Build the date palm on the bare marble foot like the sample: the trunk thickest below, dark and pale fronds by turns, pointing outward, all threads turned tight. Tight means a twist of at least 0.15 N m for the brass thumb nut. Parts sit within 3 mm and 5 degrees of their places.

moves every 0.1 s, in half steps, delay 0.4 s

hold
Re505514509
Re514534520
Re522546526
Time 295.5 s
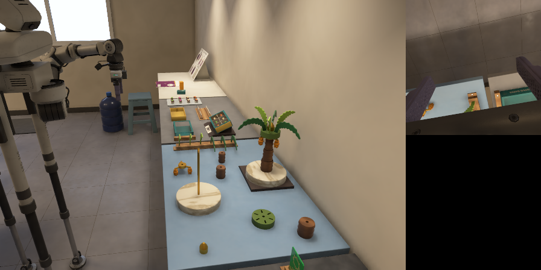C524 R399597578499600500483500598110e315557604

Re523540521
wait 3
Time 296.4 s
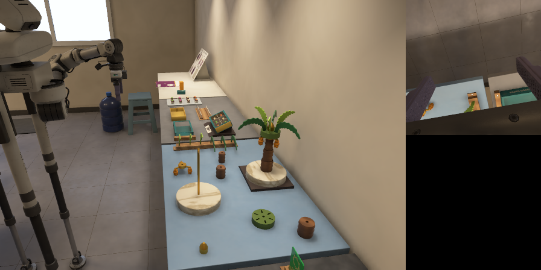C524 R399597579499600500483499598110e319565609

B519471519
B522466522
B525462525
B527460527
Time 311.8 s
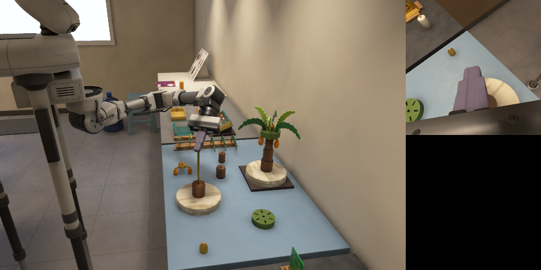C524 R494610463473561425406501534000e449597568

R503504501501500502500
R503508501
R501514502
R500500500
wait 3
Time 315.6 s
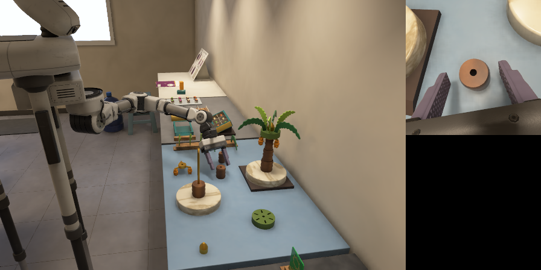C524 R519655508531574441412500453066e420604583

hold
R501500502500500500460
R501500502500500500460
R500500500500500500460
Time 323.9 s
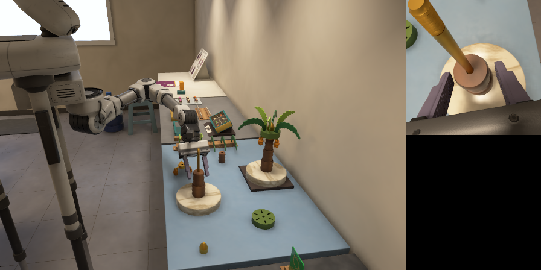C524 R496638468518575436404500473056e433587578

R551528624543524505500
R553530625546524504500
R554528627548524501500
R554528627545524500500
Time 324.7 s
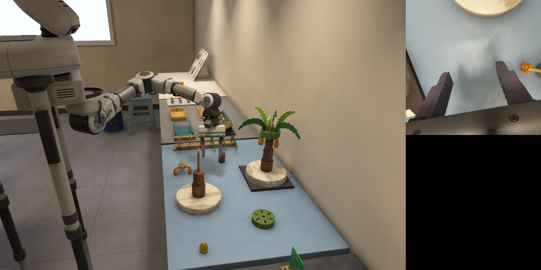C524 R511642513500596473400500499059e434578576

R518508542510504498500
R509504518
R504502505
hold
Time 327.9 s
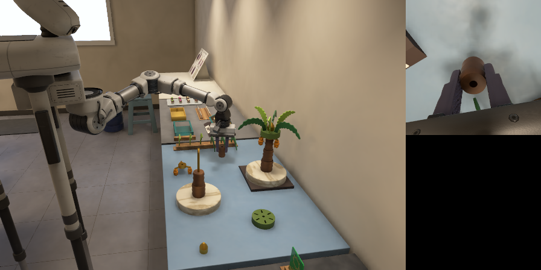C524 R522649539500600500401500516029e439577573

R467424399499520503500e520486480
R466428397498520501500e522478474
R463430394500520500500e532490471
R461434391500520500500e541496466
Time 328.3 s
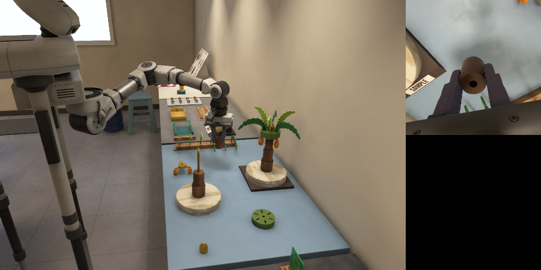C524 R516630523501600500404500527029e439567570

R463442390498520501500
R464444392498518501500
R465450400500514500500
R470460415500510500500
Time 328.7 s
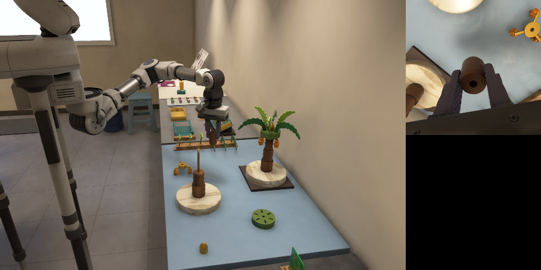C524 R509615501501600501409500541029e444563565

R479474437499506503500
R485484461499504503500e519502478
R494492483e514512491
hold
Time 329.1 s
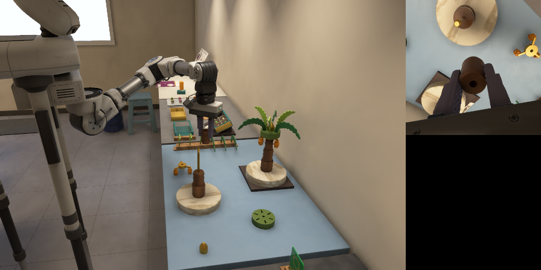C524 R502604480501600501414500551029e452559555

hold
hold
R491502486
R481502473
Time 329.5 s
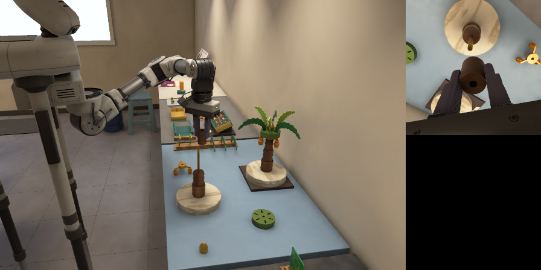C524 R499601472500600500415500553029e456558549

R484504474
R490508485
R495514493
R497516499
R500514500
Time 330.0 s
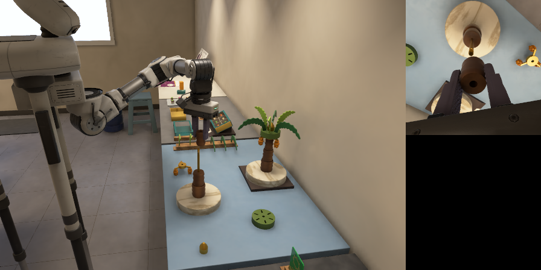C524 R498601470500600500415500553029e457557548

R500512500
R500508500
hold
hold
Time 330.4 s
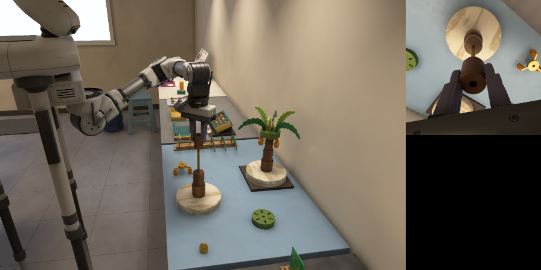C524 R496603468500600500415500553029e458558548

hold
R500524500
R500550500
R500572500
R500578500
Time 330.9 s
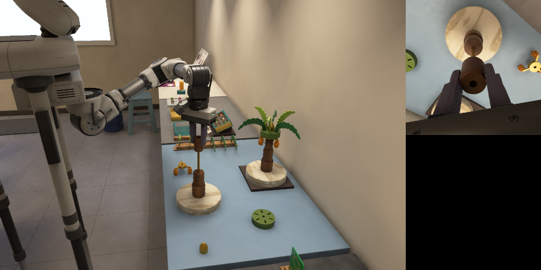C524 R496605468500600500415500553029e458559548

R500568500
R500552500
R500538500
R500530500
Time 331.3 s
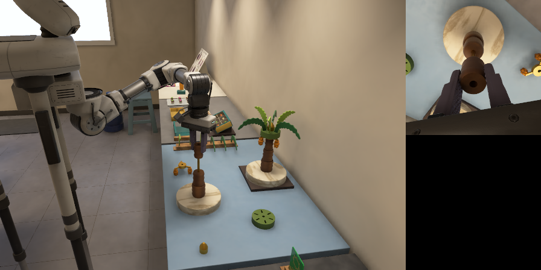C524 R496614468500600500415500553029e459562549

R500516500
hold
hold
R500500500
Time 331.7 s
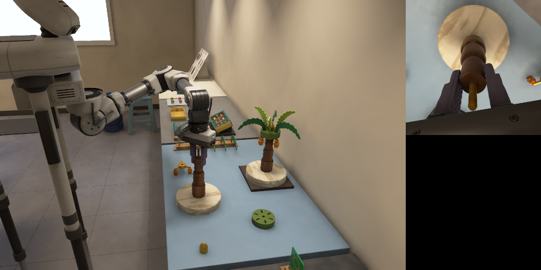C524 R496626468500600500415500553029e461568550

hold
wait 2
R502502499500500500518
hold
hold
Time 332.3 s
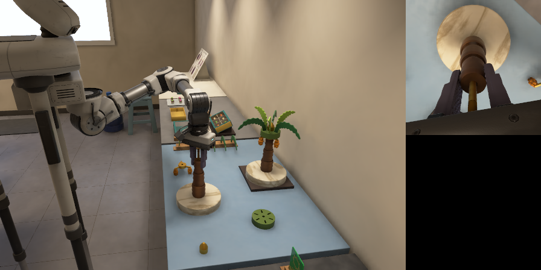C524 R496627468500600500415500553029e461568550

R500500500
hold
hold
R500492500
R500476500
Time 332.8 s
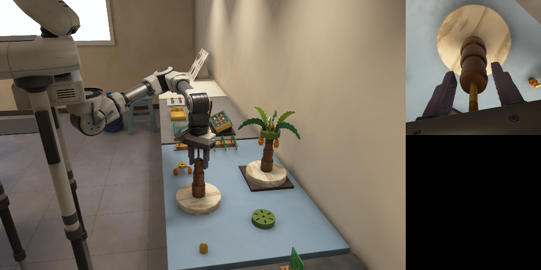C524 R496627468500600500415500553047e461568550

R501462508500498500500
R505460524500494500500
R507474542500488500500
R509498563500482500500
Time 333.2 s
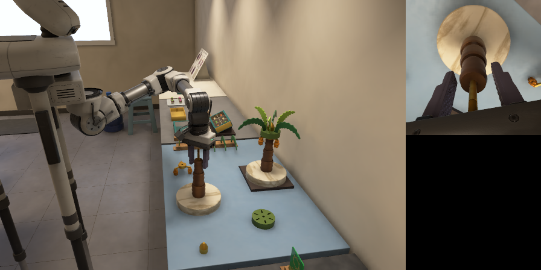C524 R496626468500600500415500553047e461568550

R506522583500474500514
R499544601500464500500
R489558609500458500500
R474568608500454500500
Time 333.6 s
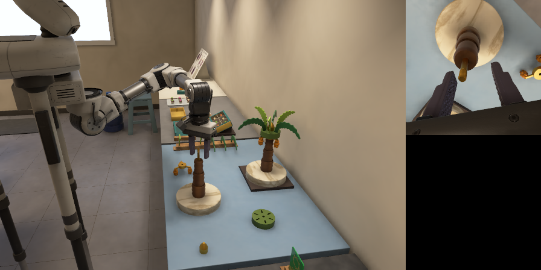C524 R497619474500600500412500548047e457565553

R461570600500452500500
R447570592500452500500
R439568583500458500500
R439562570500466500500
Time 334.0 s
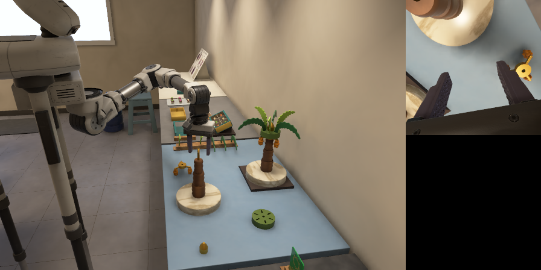C524 R496629495500600500403500524061e445569566

R446550555501476502500
R462534536501486502500
R477520519500492500500
R490508508
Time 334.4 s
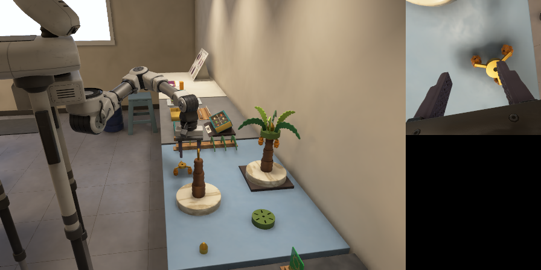C524 R484644513500600500400500491061e427574578

hold
hold
R500520500
R498538501
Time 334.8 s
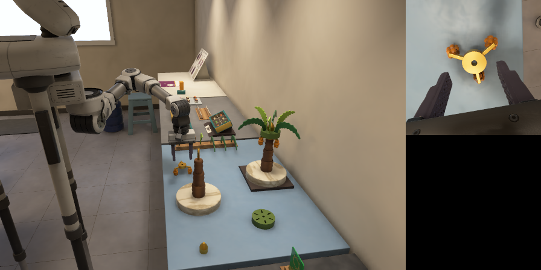C524 R477650519500600499402500481061e416576583

R497544499
R499536498
R500522500
hold
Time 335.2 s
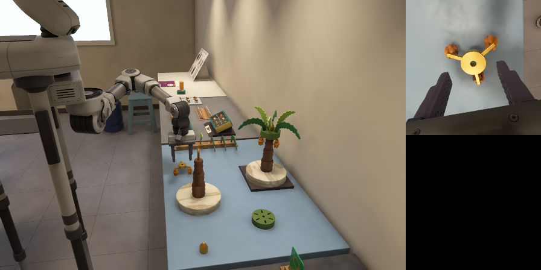C524 R477653519500600500402500481061e415577583

hold
R500500500502500499460
R500500500502500499460
R500500500500500500460
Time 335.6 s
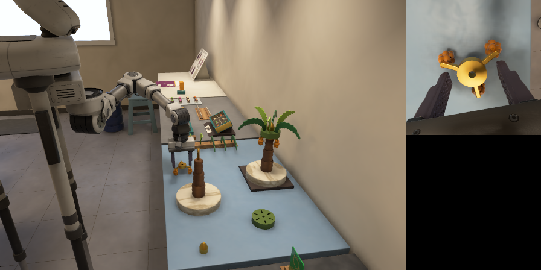C524 R477659519500600499402500481061e417581584

hold
R500500500500500500460
R500500500500500500463
hold
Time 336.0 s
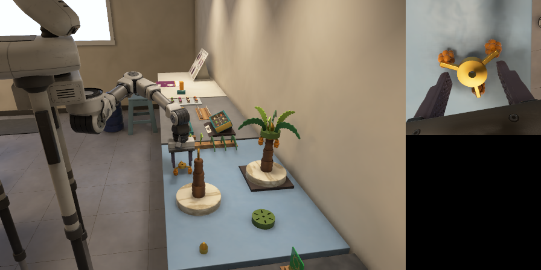C524 R477659519500600500402501481059e417580584

hold
hold
hold
hold
R500480500
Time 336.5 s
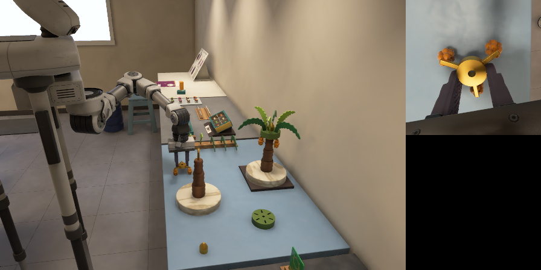C524 R477659519500600500402500481033e417581584

R499456496
R496432484500492500500
R491420469500480500500
R487412447501466502500
R483412427499456503500
R487414415498446501500e552464468
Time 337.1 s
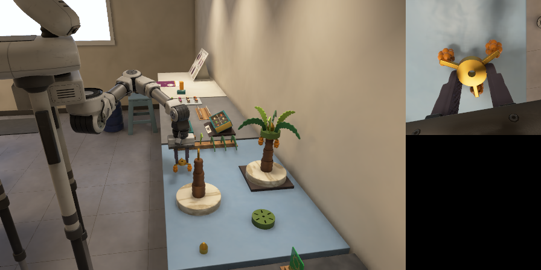C524 R477653519500600500402500481033e416578583

R494418410498440501500e564478465
R507422405498438501500e584490456
R520426405498438501500e595496445
R533432406500440500500e591484436
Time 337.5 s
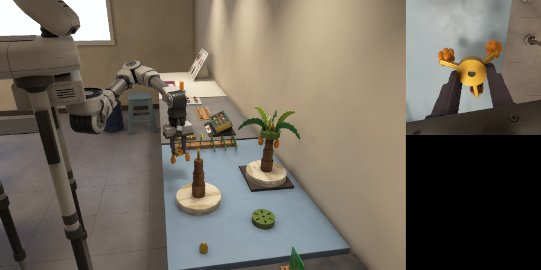C524 R474635507500600500410500456033e420567579

R544438411500446500500e589486428
R550448422500456500500e574484430
R546460436498468501500e554480439
R537474456500480500500
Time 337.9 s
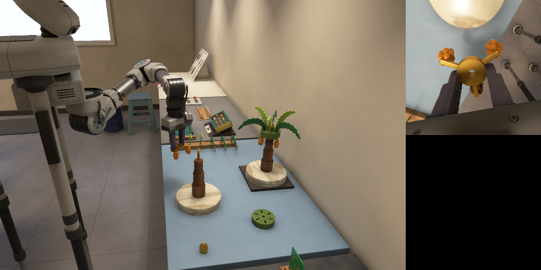C524 R477619488500600500438500422033e436564571

R524484474499490498500
R513494489499496498500
hold
hold
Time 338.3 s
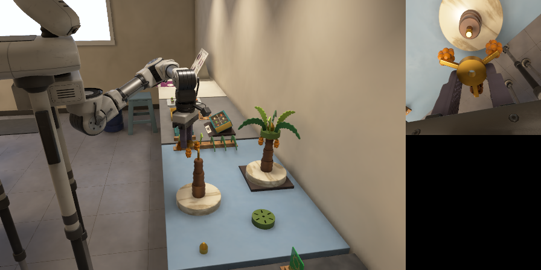C524 R486609473499600500462500407033e451560556

hold
R515500494500494500500e516518492
R530502489500488500500e530534484
R529508487500488500500
R520510490500492500500
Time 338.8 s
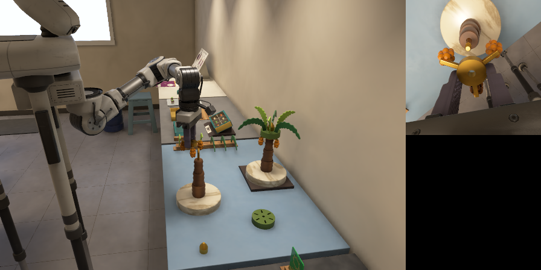C524 R489608470500600500465500406033e454558553

R509510496
R504512499
R500514500
R500512500
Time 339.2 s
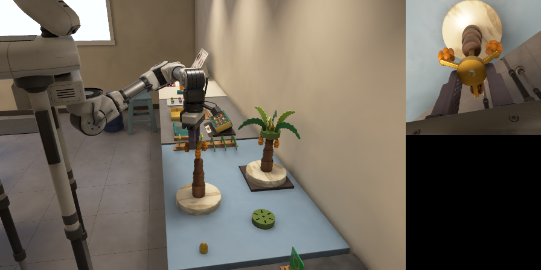C524 R493608469500600500471500404033e458563550

R500508500
hold
hold
hold
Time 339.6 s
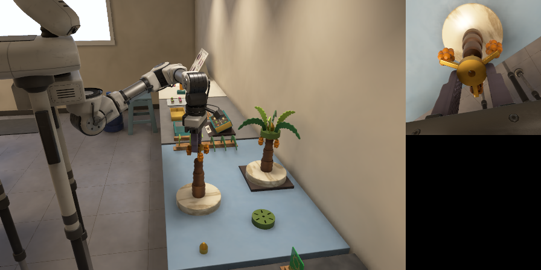C524 R495611468500600500473500404033e459564550

R500516500
R500534500
R500542500
R500536500
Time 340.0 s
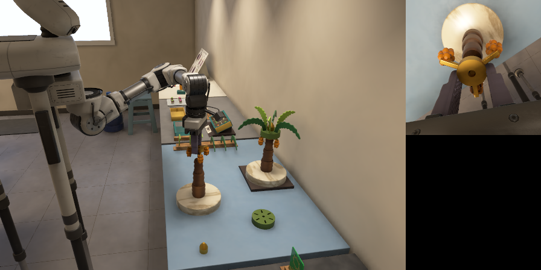C524 R495612468500600500473500404033e459564550

R500528500
R500522500
R498514501
hold
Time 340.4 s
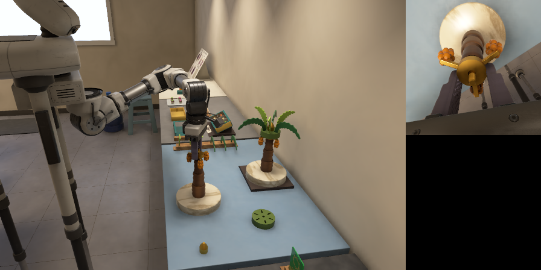C524 R495619468500600500473500404033e460566551

hold
R500510500499498503500
R500508500499494503500
hold
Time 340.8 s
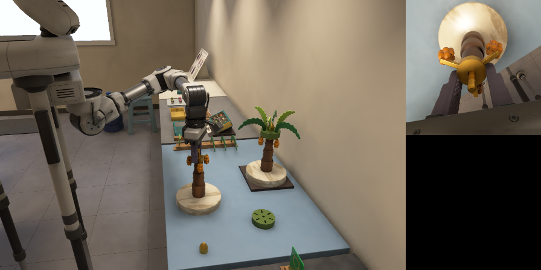C524 R495621468501600500473501404033e460568551

R500506500501494502500
hold
hold
R500506500498500501500
hold
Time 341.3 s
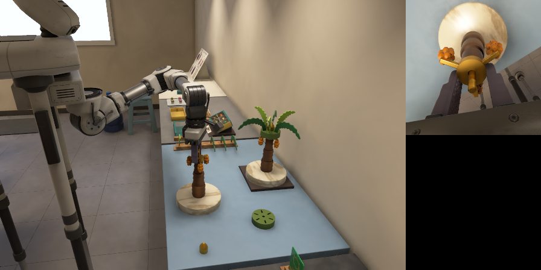C524 R495621468501600500475500403033e460568551

hold
R500500500500500500500
hold
hold
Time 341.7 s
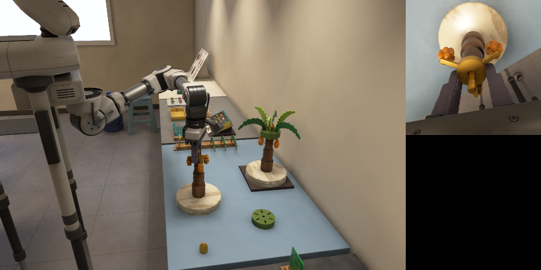C524 R495621468501600500476501403033e460567551

hold
R500500500500500500519
hold
hold
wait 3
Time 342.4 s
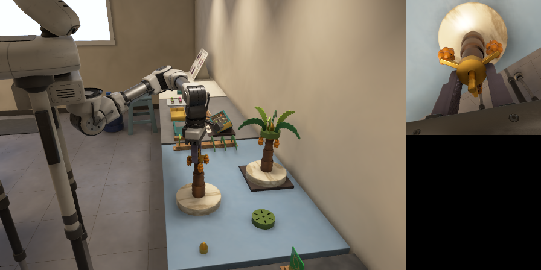C524 R495621468501600500476500403033e460567551

hold
R500486500
R500468500
R511456496
R526454488499502498500
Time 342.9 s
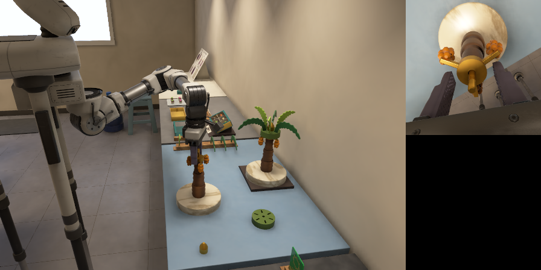C524 R495621468501600500476500403052e460567551

R547470476498504494500
R566490467496506491540
R586518457496508489540
R599538450496510484540
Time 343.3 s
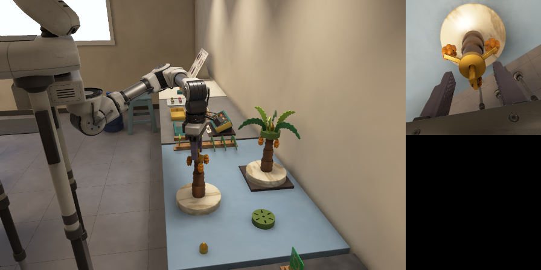C524 R495616468501600500476500403052e459565550

R603558449495512481540
R597570451493514477537
R591582453492514478500
R586588455492514479500
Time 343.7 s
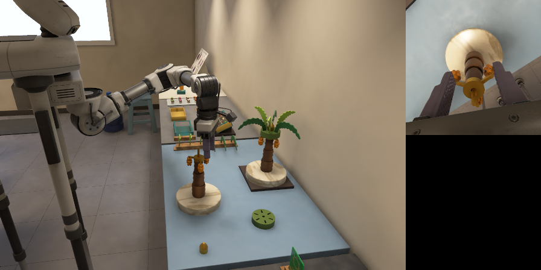C524 R508613462506600498472500404052e465565542

R583592458490514480500
R577594460490512480500
R566590467492510484500
R555578471495508487500
